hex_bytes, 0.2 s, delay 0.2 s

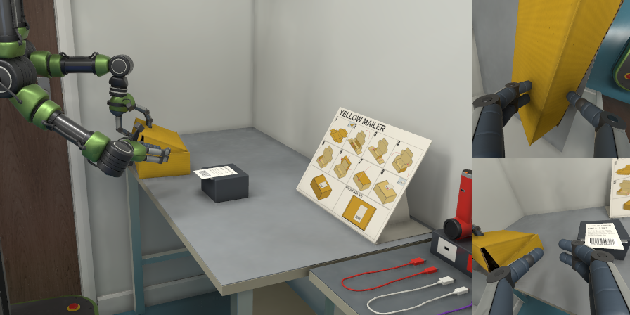R -225 491 1555, 63 25 74, 72 16 -67, 24, tips 0 -21 145, 12 20 147, -12 20 146. L -340 504 1839, 44 87 23, -77 50 -41, 53, tips 0 32 145, 12 -37 146, -12 -40 146. Base. Camera 1429, 0 31 95, 100 0 0

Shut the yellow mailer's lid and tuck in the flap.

800800800800800800CFE8008008008008008008008008007107E0812800800800B20800800800800800800800800800800800800
